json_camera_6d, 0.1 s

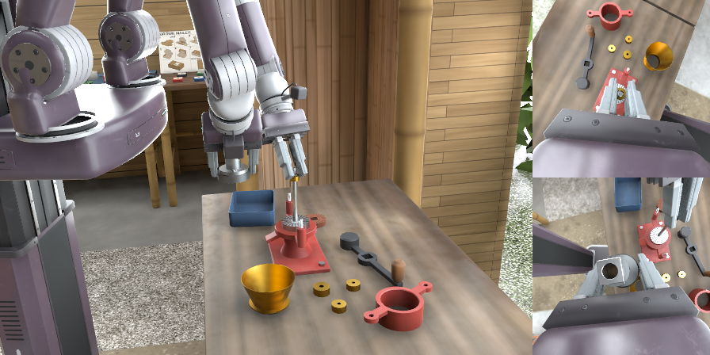R -60 -21 949, -3 58 82, 99 -7 10, 58. L 58 -12 1062, 26 94 -22, -93 18 -33, 18. Base. Camera 552, -5 -94 -35
{"right": {"position": [-0.060, -0.021, 0.949], "rotation": [-0.116, -0.813, 0.571, 0.993, -0.075, 0.095], "gripper": 0.058}, "left": {"position": [0.058, -0.012, 1.062], "rotation": [0.273, -0.293, -0.916, -0.926, 0.178, -0.333], "gripper": 0.018}, "base": [0.000, 0.000, 0.000]}

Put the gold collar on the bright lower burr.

{"right": {"position": [-0.060, -0.022, 0.949], "rotation": [-0.115, -0.813, 0.571, 0.993, -0.074, 0.096], "gripper": 0.047}, "left": {"position": [0.060, 0.024, 1.075], "rotation": [0.273, -0.292, -0.917, -0.925, 0.181, -0.333], "gripper": 0.011}, "base": [0.000, 0.000, 0.000]}
